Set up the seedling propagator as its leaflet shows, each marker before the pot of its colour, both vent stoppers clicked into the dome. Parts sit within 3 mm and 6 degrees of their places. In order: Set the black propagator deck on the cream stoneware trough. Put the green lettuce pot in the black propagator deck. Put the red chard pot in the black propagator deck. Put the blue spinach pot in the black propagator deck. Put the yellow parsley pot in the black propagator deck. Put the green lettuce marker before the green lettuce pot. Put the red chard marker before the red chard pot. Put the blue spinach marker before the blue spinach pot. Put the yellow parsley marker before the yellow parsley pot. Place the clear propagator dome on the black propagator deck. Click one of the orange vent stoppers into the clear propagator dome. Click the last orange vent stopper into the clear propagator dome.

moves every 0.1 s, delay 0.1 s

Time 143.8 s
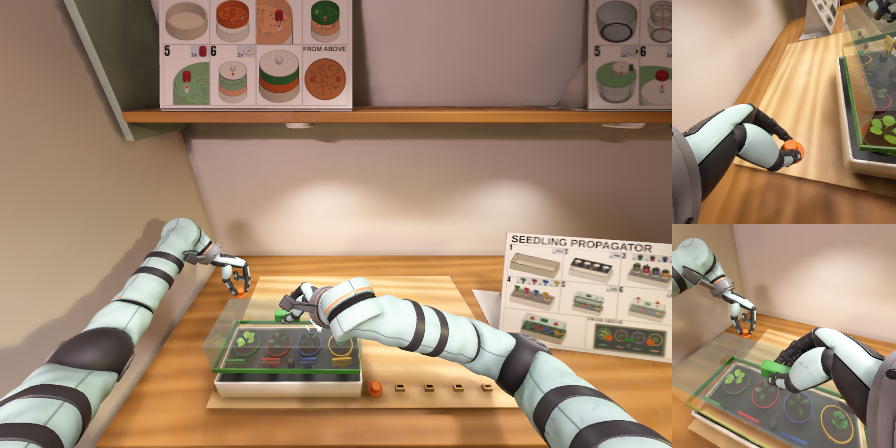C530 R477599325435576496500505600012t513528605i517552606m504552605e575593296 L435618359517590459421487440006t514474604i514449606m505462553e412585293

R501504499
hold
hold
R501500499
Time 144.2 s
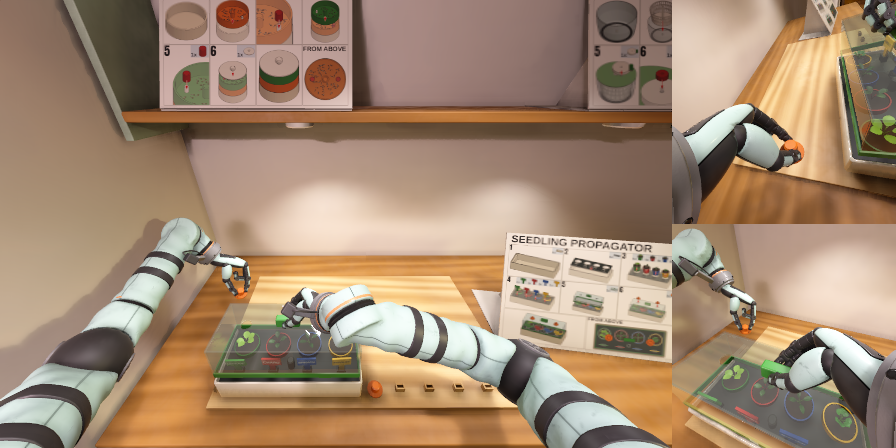C530 R477602325435576496500505600012t513528605i517552606m504552605e575594296 L435618359517590459421487440006t514474604i514449606m505462553e412585293

R501503499
R502504499
R502504499t501511496i500492497
R501503498
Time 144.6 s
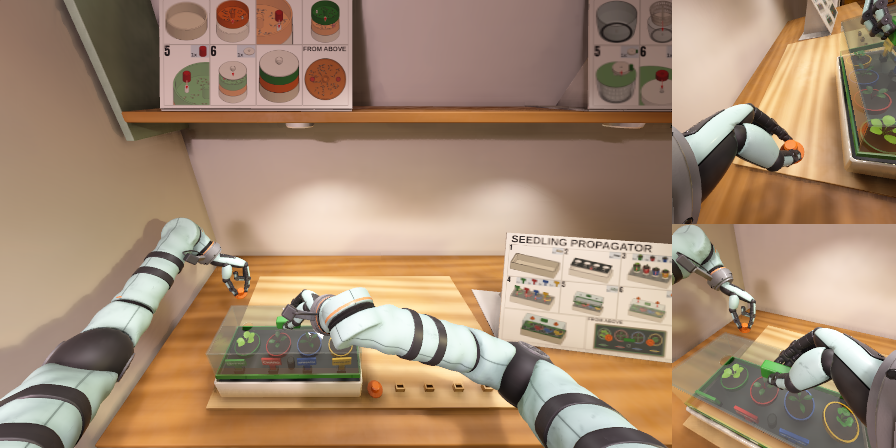C530 R477604325435576496500505600012t513528605i517552606m504552605e576595295 L435618359517590459421487440006t514474604i514449606m505462553e412585293

R500501498
R499499499
R498498499
hold
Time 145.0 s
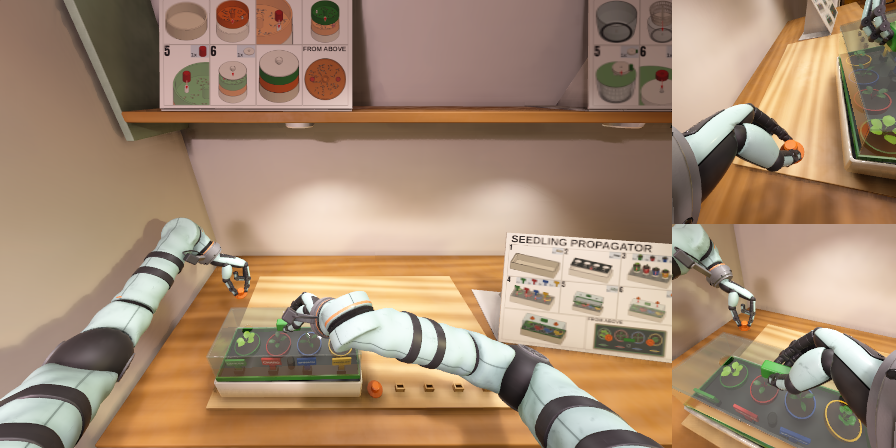C530 R476605325435576496500505600012t513527605i518551605m504552605e575596295 L435618359517590459421487440006t514474604i514449606m505462553e412585293

R501498499
R503498502
R503498505501500500500
R503499502503500500500
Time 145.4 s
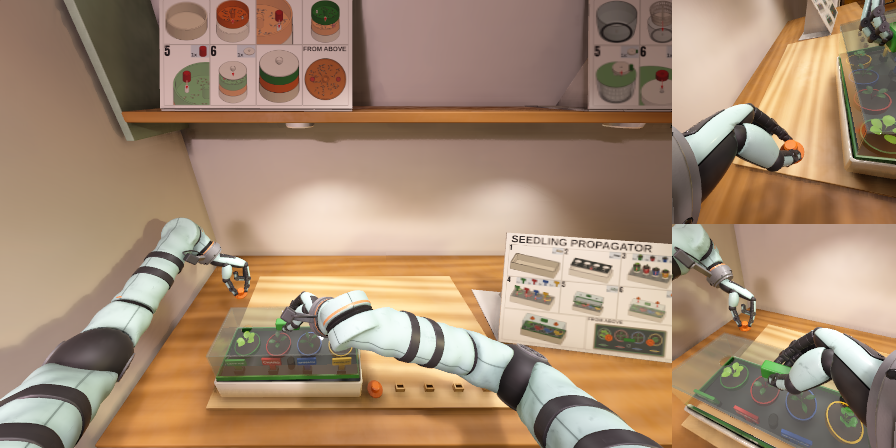C530 R476605326435576496500505600012t513527605i518551605m504552605e575595295 L435618359517590459421487440006t514474604i514449606m505462553e412585293

R502501496504500500500
R502502493504500500500
R502502492504500501500
hold
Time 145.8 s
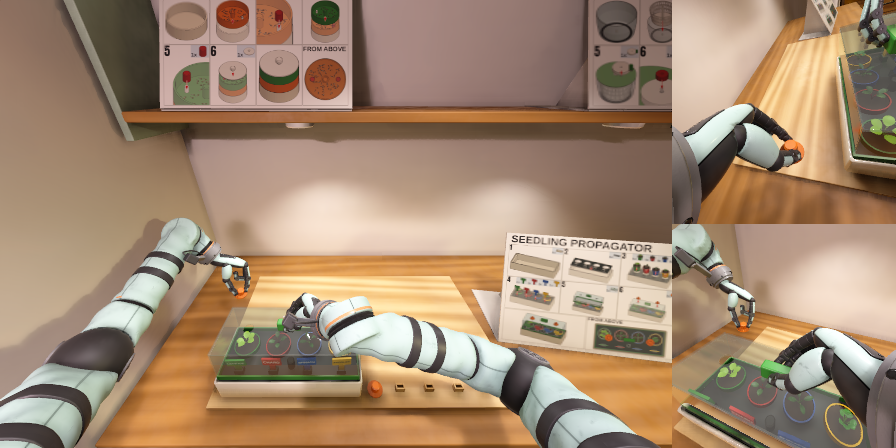C530 R477606325435576500500500600012t513527604i518551605m504552605e576598293 L435618359517590459421488440006t514474604i514449606m505462553e412585293

R501499498
hold
hold
Le506501502
Le512504503
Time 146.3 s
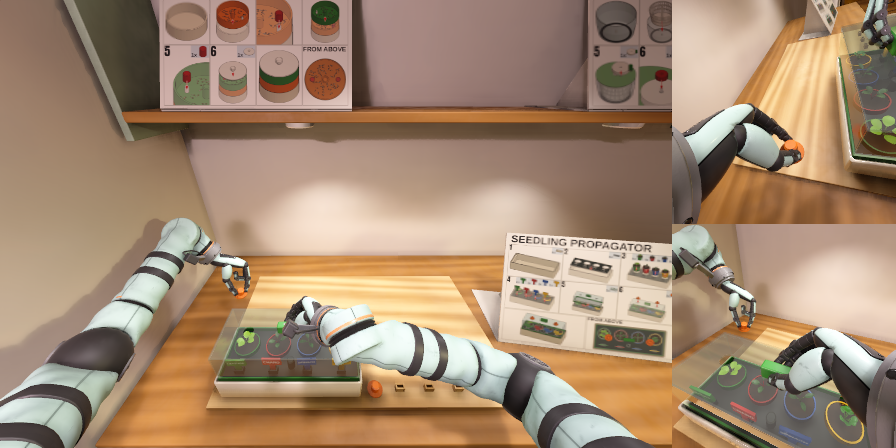C530 R477607324434575501500499600012t513527604i518551605m504552605e576598293 L435618359517590459421488440006t514474604i514449606m505462553e413585293

Le516506504
Le517505505
Le517504505
Le517502505
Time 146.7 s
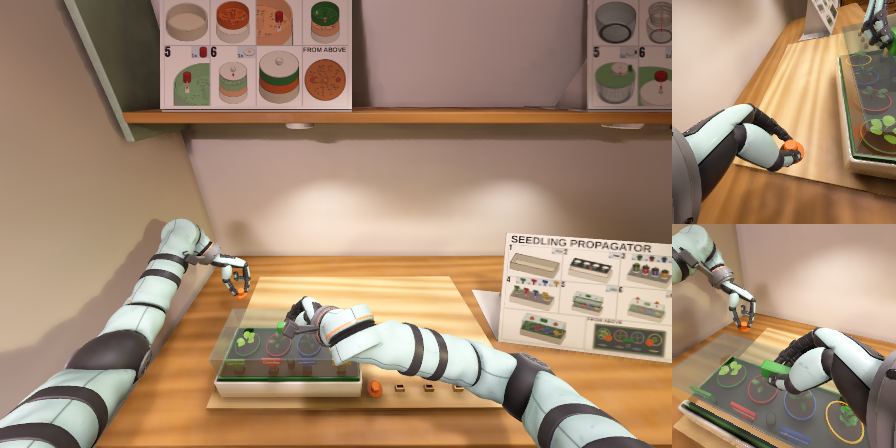C530 R477607325434575501500499600012t513527604i518551605m504552605e576598293 L435618360517590459421488440006t514474604i514449606m505462553e420589295

hold
hold
hold
Rt500508498i500495499m500498500 Lt502487496i501515494
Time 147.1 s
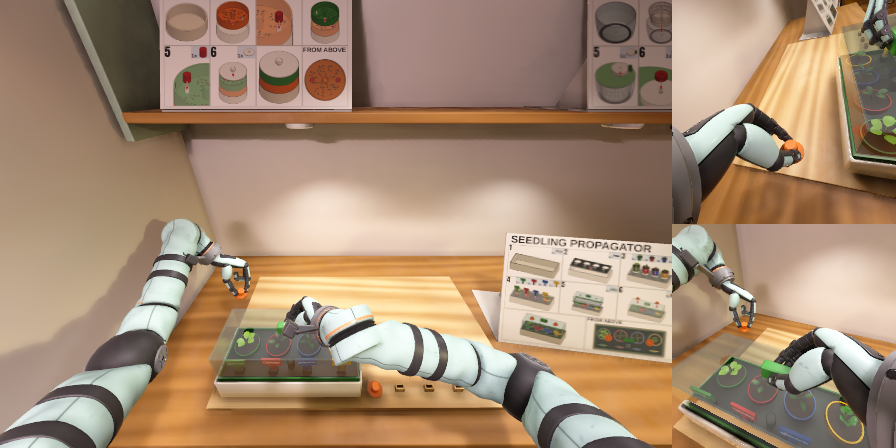C530 R477607325434575501500499600012t513527604i518551605m504552605e576598293 L435618360517590459421488440006t514474604i514449606m505462553e422589295

Rt500502500i500498500m500499500
Rt500499500i500501500m500501500
Rt500499500i500501500m500501500
Rt500498500i500502500m500502500
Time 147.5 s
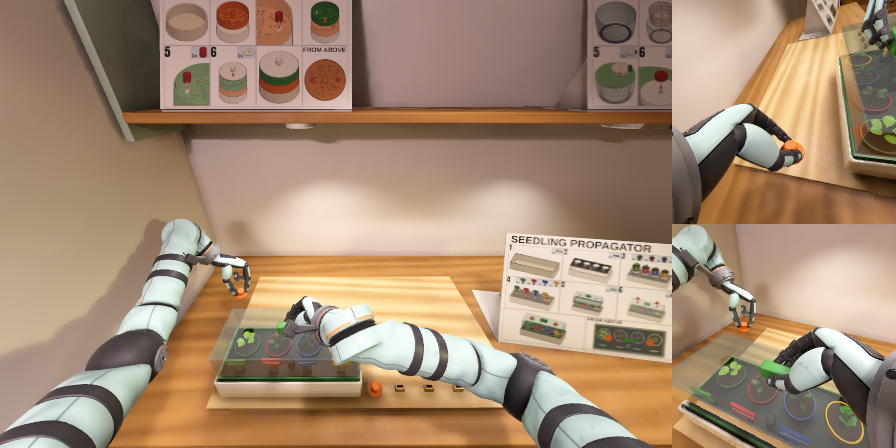C530 R477607325434575501500499600015t513525605i518552606m504553605e576598293 L435618360517590459421487440006t515474604i513450606m505462553e422589295

Rt500498500i500503500m500503500
Rt500494500i500506500m500507500
Rt500492500i500508500m500508500
hold
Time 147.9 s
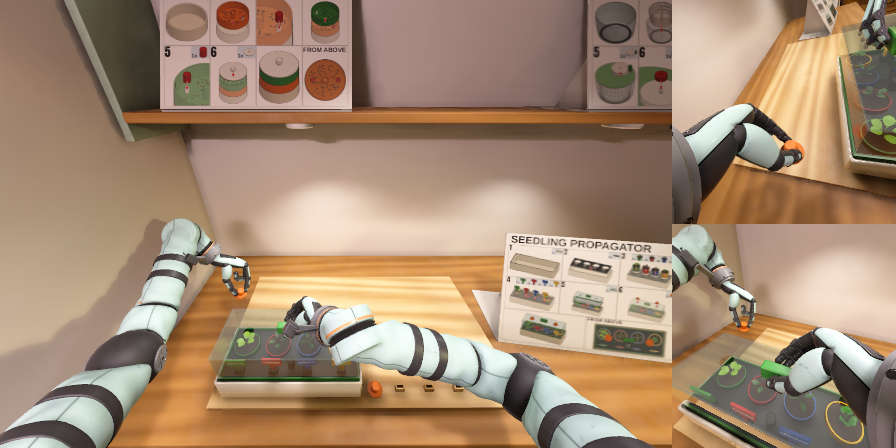C530 R477607325434575501500499600026t513520605i518558606m504559605e576598293 L435618360517590459421487440006t515474604i513450606m505462553e422589295

hold
hold
Ri500501500 Lt499487496
hold
hold
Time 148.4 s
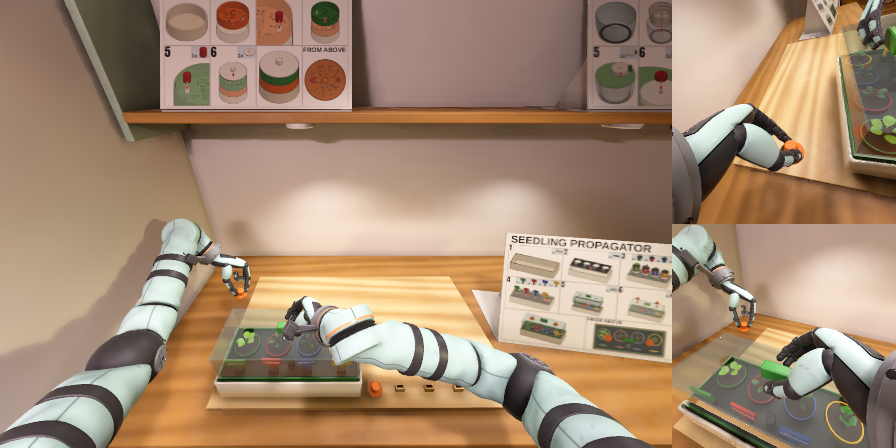C530 R477607325434575501500499600033t513517605i518562606m504562605e576598293 L435618360517590459421487440006t515474604i513450606m505462553e422589295

R501497499 L501496497
R504490498 L502489495500499499500
R509482498 L504481492500497498500
R519478496 L507472485499494496500
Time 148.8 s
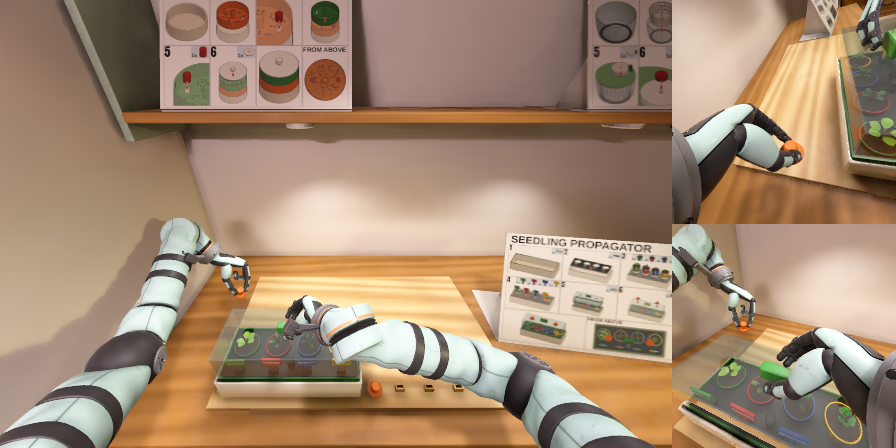C530 R478604324434575501500499600033t513516605i518562606m504562605e577597293 L436615359518590460422488439006t514474604i513450605m505462553e421591294

R530481492 L510468477499493494500e482514485
R540491489500500501500 L515472468499492493500
R545501488 L519479462498492493500
R547506487499500501500 L520486458498493493500
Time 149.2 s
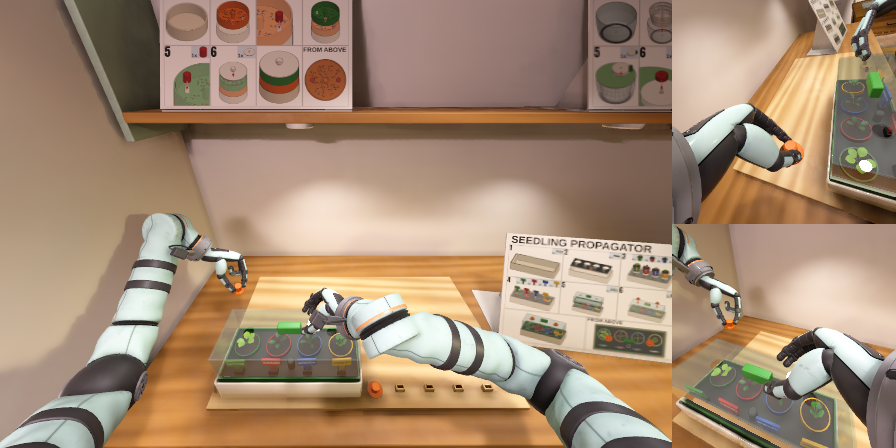C530 R492599321433575501500498600033t513516605i518562606m504562605e593595288 L441603348529588462429494430006t514474604i513450605m505462553e413600284

R547507487e549495470 L520492457498493492500e492527471
R547507488500499501500 L520498460498493492500e498527471
R546508488500499501500 L517502465498494494500e501524473
R544513488499500501500 L513506473498496495500e504519479
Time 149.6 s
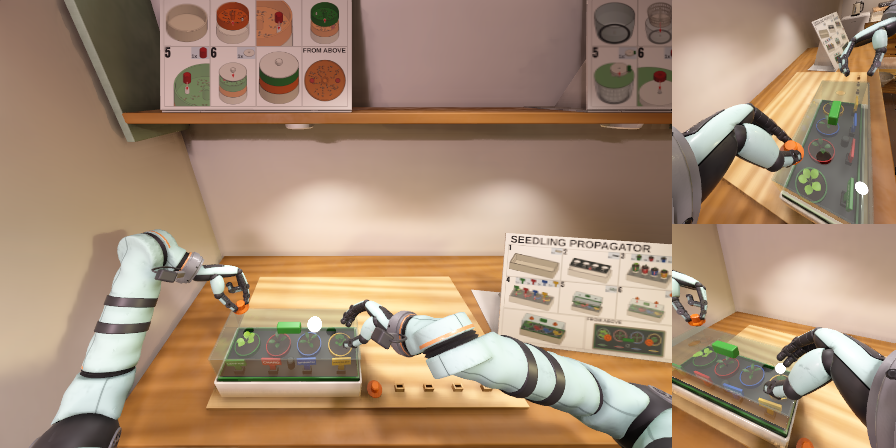C530 R513602317432573501499498600033t513516605i518562606m504562605e614592273 L450601331542584465437499423006t514474604i513450605m505462553e410612271

R540520489499500502500 L508507483498498496500e505514485
R533529491 L503504493499499498500
R526536493500500501500
R518539495
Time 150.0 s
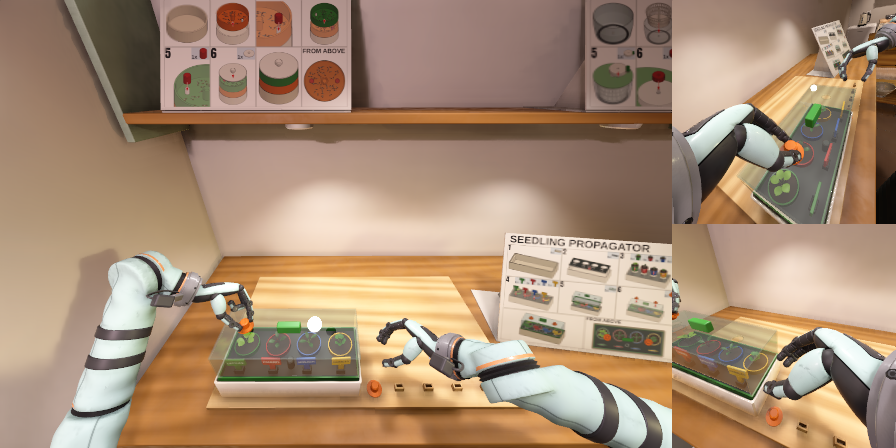C530 R529613313430572500499499600033t513516605i518562606m504562605e626591254 L453604325546582466439501420006t514474604i513450605m505462553e412616267

R512538496500500501500
R507529497
R504518498
R502508498
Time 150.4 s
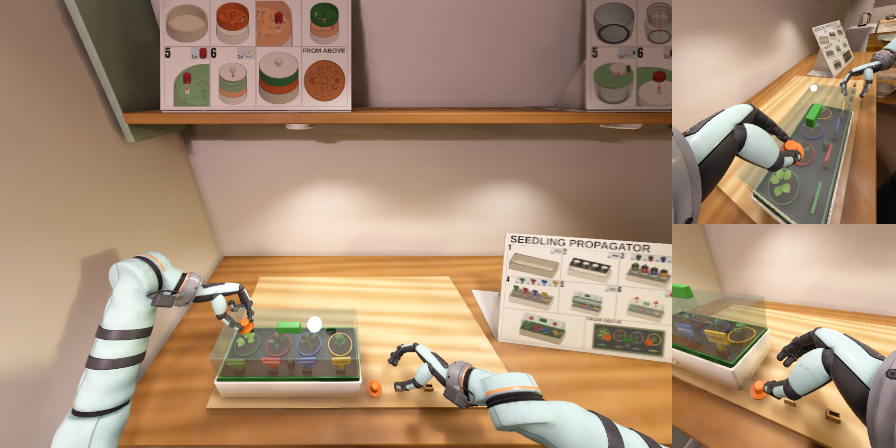C530 R534628312429571500499499600033t513516605i518562606m504562605e626595246 L453604325546582465439501421006t514474604i513450605m505462553e412616267

hold
hold
L500499498
hold
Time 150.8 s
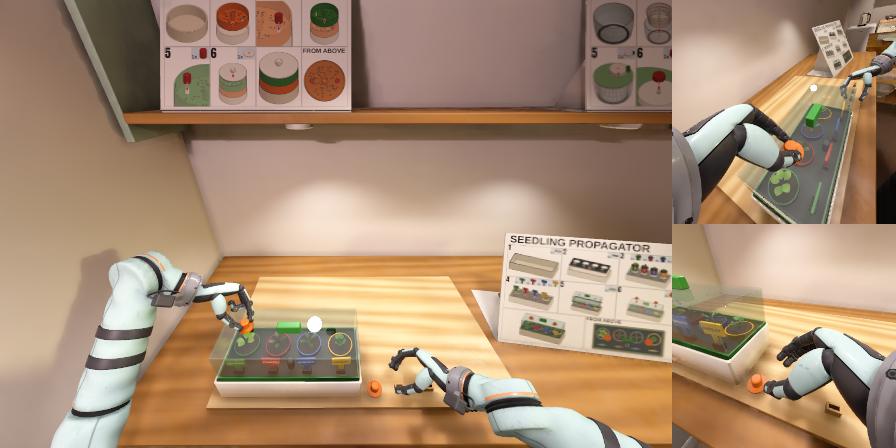C530 R534630311430571500499499600033t513516605i518562606m504562605e626596246 L453604325546582465439501421006t514474604i513450605m505462553e412616267

hold
R498498500
hold
hold
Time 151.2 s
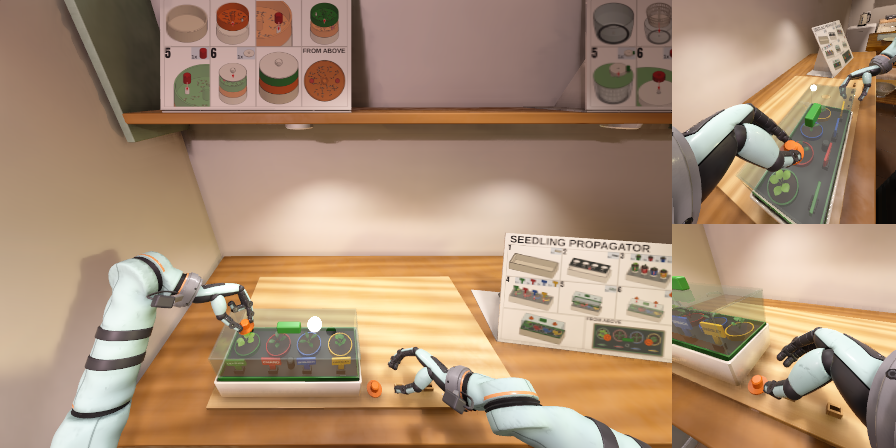C530 R534629312430571500499499600033t513516605i518562606m504562605e626596246 L453604325546582465439501421006t514474604i513450605m505462553e412616267

hold
L501501500500500499500
L501505501499500498500t499487496
L501506500
L500506499
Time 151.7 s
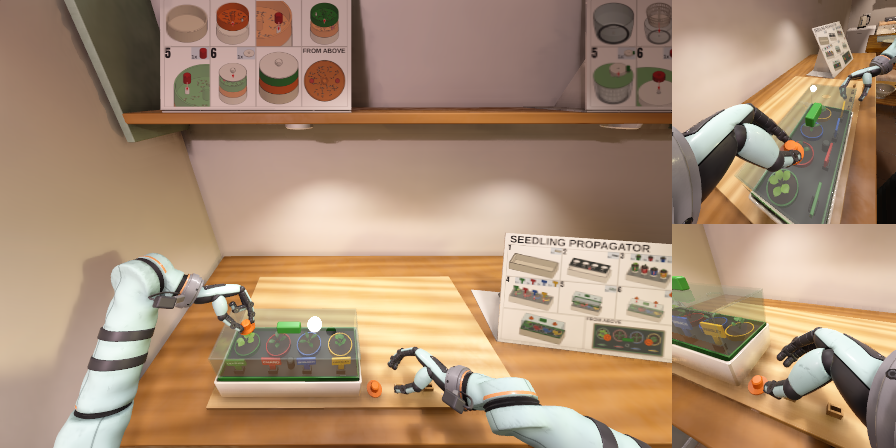C530 R534629312430571500499499600033t513516605i518562606m504562605e626596246 L454606325548581465439501421006t513475604i513450605m505462553e413617266

L500506499
L500505499
L500503499
hold
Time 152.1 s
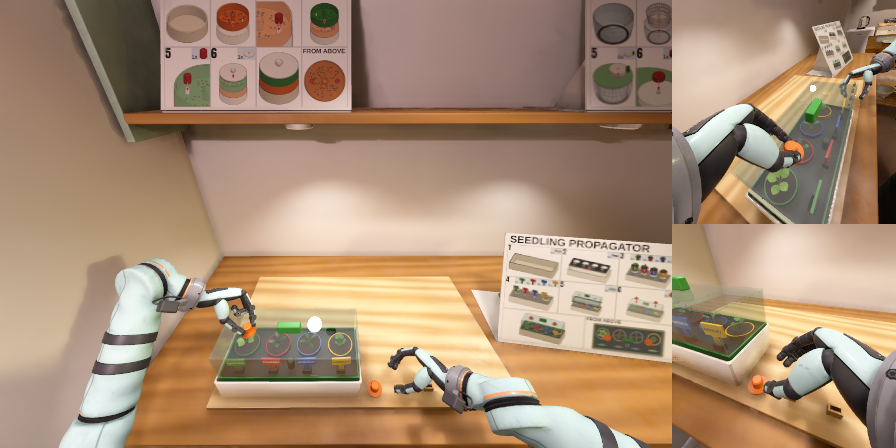C530 R534629312430571500499499600033t513516605i518562606m504562605e626596246 L454608326548580465439501421006t513475604i513450605m505462553e414618266

hold
L500500499
L500498499
L500496499
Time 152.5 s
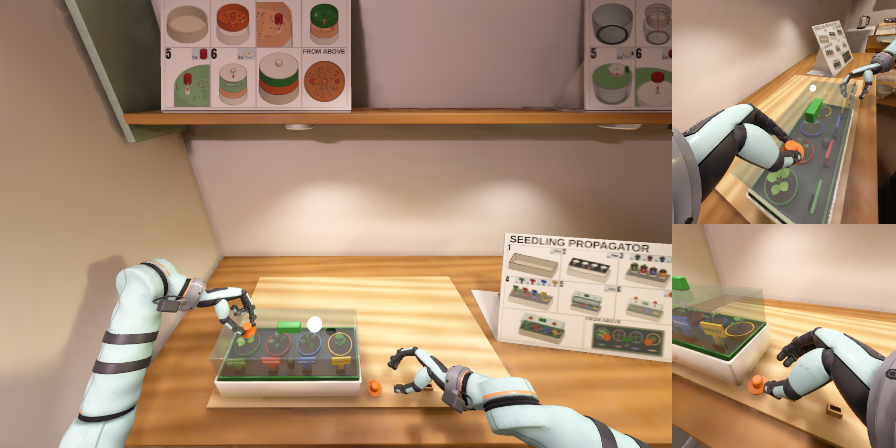C530 R534629312430571500499499600033t513516605i518562606m504562605e626596246 L454608325547580464439501421006t514475604i513450605m505462553e413617266

L500494499
L499494499i502512496
Lt500486496i502513495
hold
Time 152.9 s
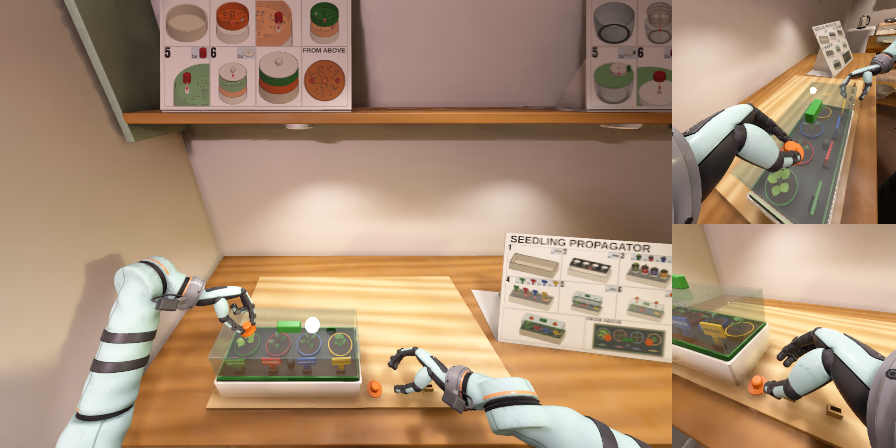C530 R534629312430571500499499600033t513516605i518562606m504562605e626596246 L454606325548581465439501421006t513475604i513450605m505462553e413617266

L500498499
hold
L500501499
L500503499
L500502499t500487496i502512496e505503500
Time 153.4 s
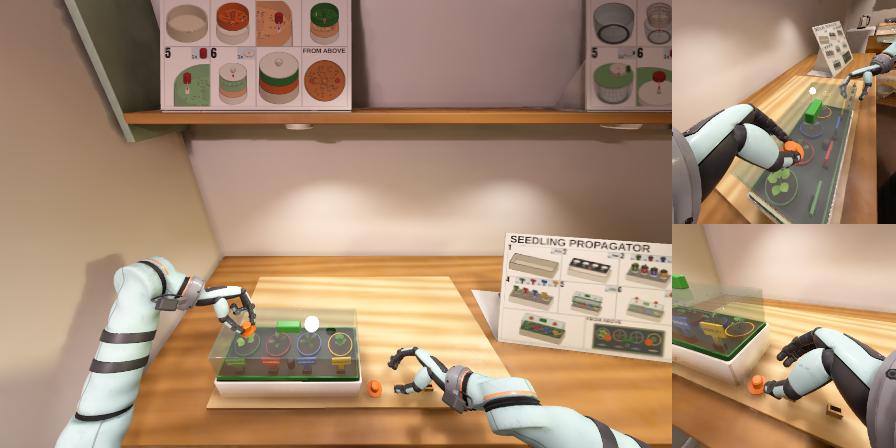C530 R534629312430571500499499600033t513516605i518562606m504562605e626596246 L454607325548580465439501421006t513475604i513450605m505462553e413617266

Lt501487496i502513495
Lt501486496
hold
Lt500490497i502509497
Rt500497500i499504500m500497498
Rt500489501i498513501m500486489
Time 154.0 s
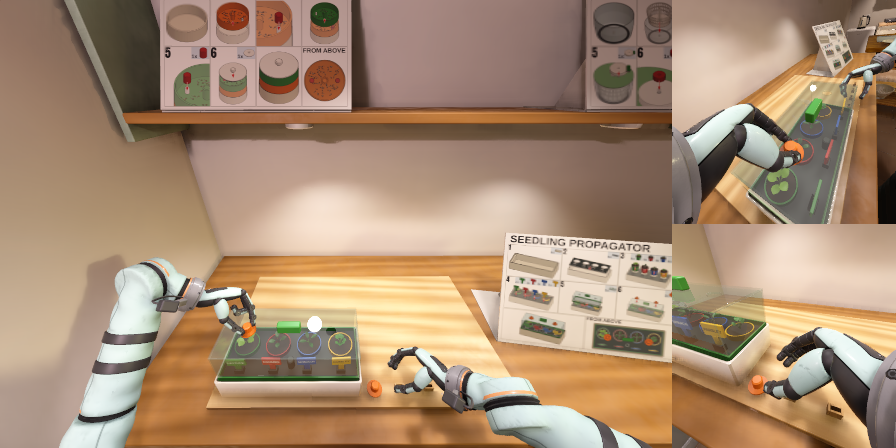C530 R534629312430571500499499600033t513516605i518562606m504562605e626596246 L454607325548580464439501421006t513475604i513450605m505462553e414618266

Rt500480500i496519500m501476473 Li501510497
Rt500477498i496520498m501479465
Rt500483497i497515497m501489470
Rm501498487
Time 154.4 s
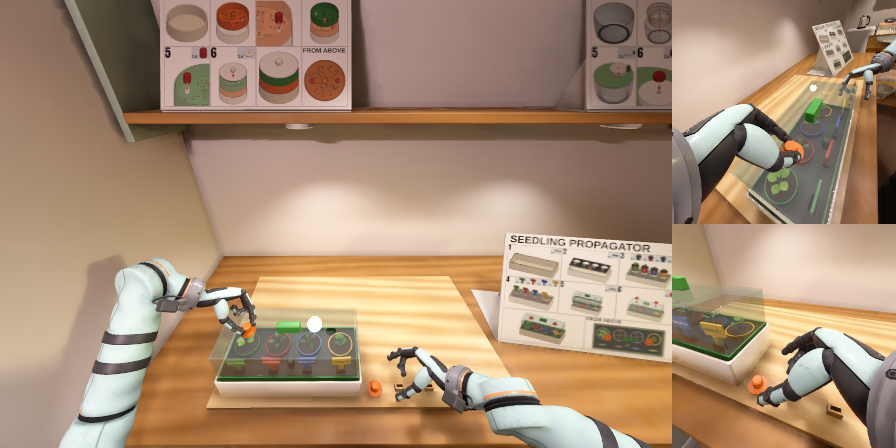C530 R534629312430571500499499600052t512496605i514583605m505537574e626596246 L454607325548580465439501421007t513475604i513450606m505462553e414618266

Rm501499495
Rm500500497
hold
Lt500489497i502511496
Rm500500499 Lt500487496i502513495
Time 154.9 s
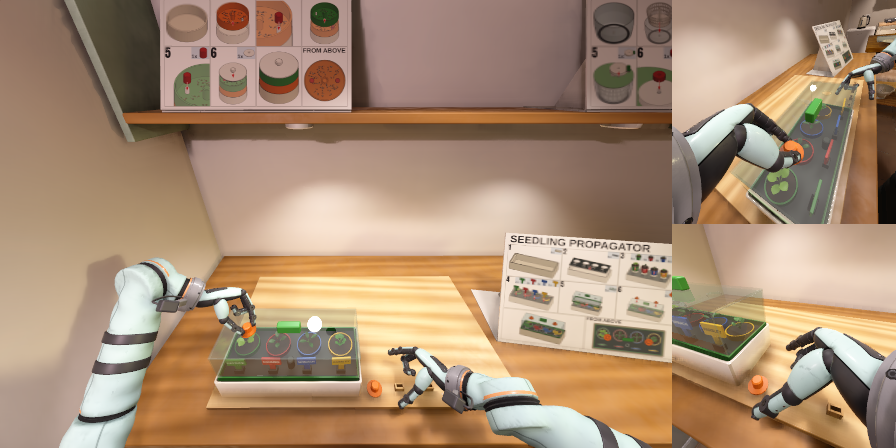C530 R534629312430571500499499600060t512490603i513589604m505536562e626596246 L454607325548580465439501421006t513475604i513450605m505462553e414618266

Lt500486496i502514495
hold
hold
Lt501486496
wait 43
Rt500505501i499495501 Lt501488497i502511496
Rt500513502i499488502 Lt500495499i501505499
Rt500517501i500483501 Lt500501500i500499500
Rt500514501i500486501 Lt500501500
Rt500512500i500489500 Lt500502500i500498500
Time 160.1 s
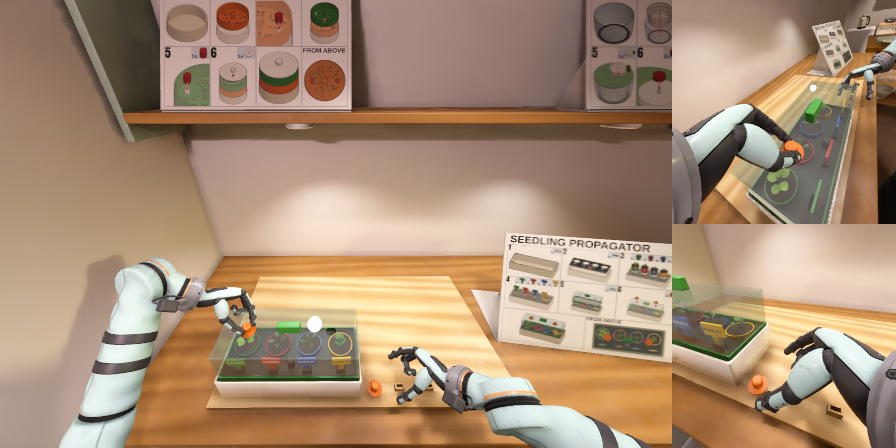C530 R534629312430571500499499600040t512503605i513575605m505536562e626596246 L454607325548580465439501421008t513476605i513449606m505462553e414618266

Rt500504500i500493500 Lt500502500i500498500
Rt500506500m500500499 Lt500505500i500495500
Rt501500500i500499500m501500500 Lt499510500i499490500m500499503
Rt500504500i500496500m500500501 Lm500501505
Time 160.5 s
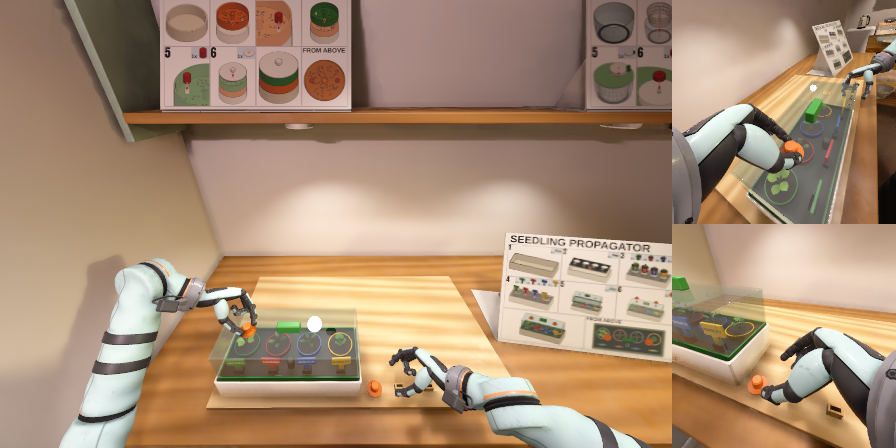C530 R534629312430571500499499600028t512511605i513566605m505537562e626596246 L454608325548580465439501421013t514479605i513445606m505462553e414618266

Rt500504500m500500501 Lt500503500m500503505
Lm500502506
Ri500497500m500500499 Lt500498500
Rt501506499i501492499m500500498 Lm500499503
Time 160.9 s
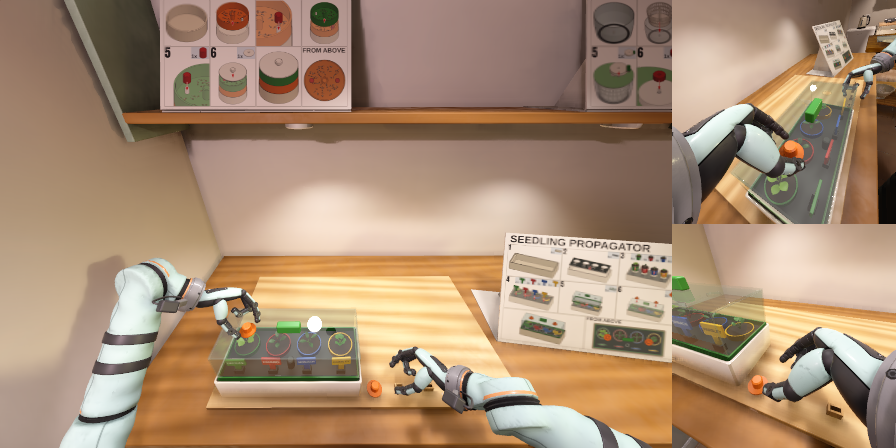C530 R534629312430571500499499600022t513515605i513563605m505536563e626596246 L454608325548580465439501421021t513484605i512437606m505464561e414618266

R495504499t500501500i500499500m500500499 L498491500
R490511500i500502500m500500501 L496482503
R485516500499500500500m500500501 L493477513499500500500m500500501
R482519499 L490474524498500501500e493474528
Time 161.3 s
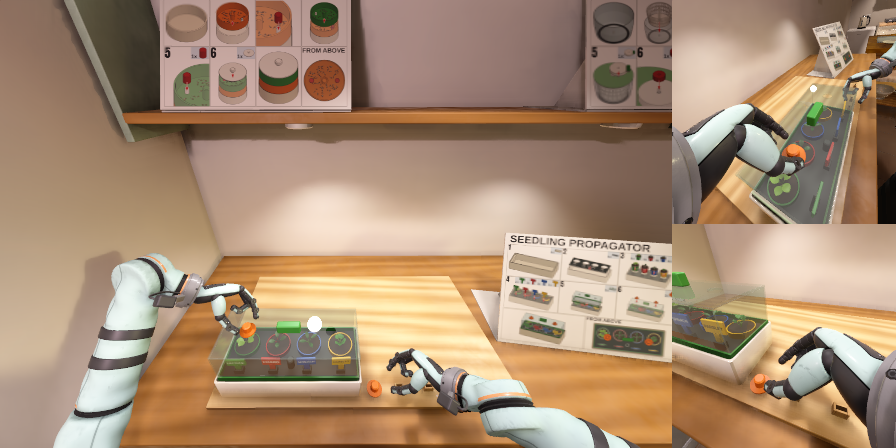C530 R531633312429571500499500600020t513517605i513561605m505536562e622602247 L452603327547581464439501421021t513483605i512437606m505463562e410613270

R484517500 L489480536497500501500e501472533
R487512500 L489490544497500501500e509471534
R492506499 L490495546497500502500e513470534
L492496543497500502500e516468533
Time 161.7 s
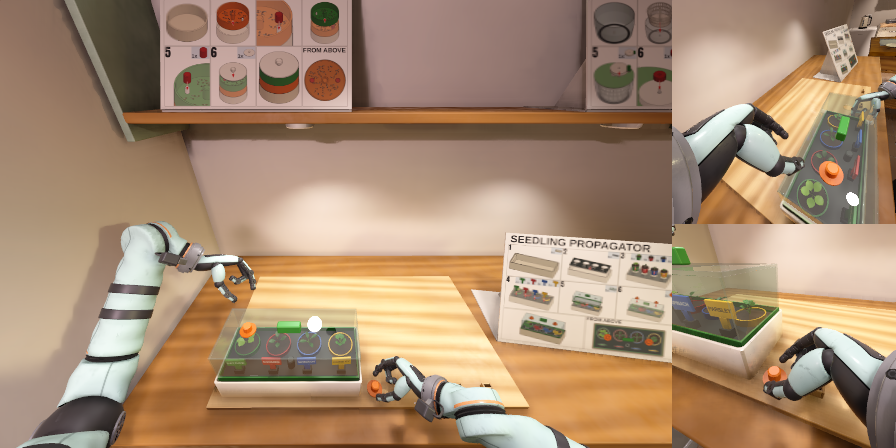C530 R524640312429571499499500600021t513516605i513562605m505536562e617608247 L447596344546579460439496421020t513483604i512437606m505464562e413599285

R500499498 L494497534498500502500
L496497523
L497498511
L499499502
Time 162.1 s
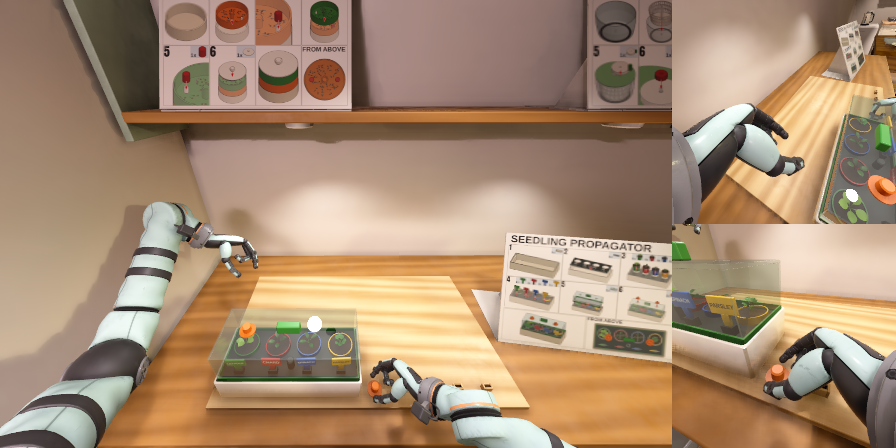C530 R524640311429571499499500600021t513516605i513562605m505536562e616609246 L444595357545578456438492422020t513483604i512437606m505464562e416589293

hold
L500499499500500500500
hold
hold
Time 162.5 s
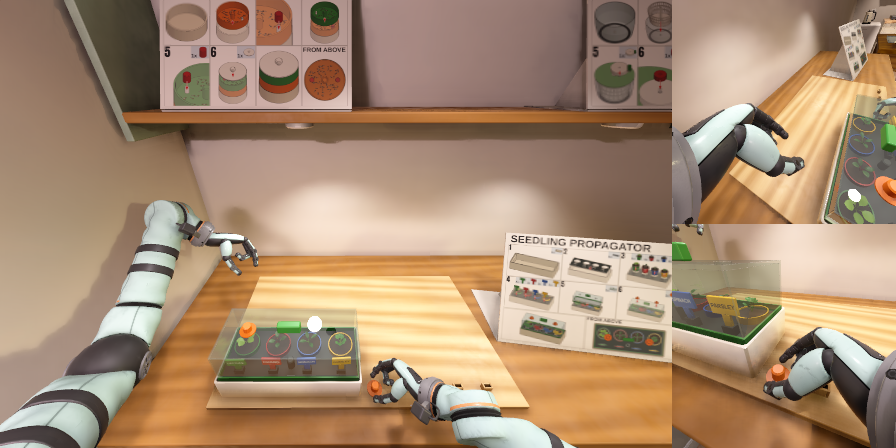C530 R524640312430571499499500600021t513516605i513562605m505536562e617609246 L444595358545578457438492422020t513483604i512437606m505464562e417589294

Rt500503500i500498500
Rt500506500i500495500
Rt500506500
Rt500505500i500495500
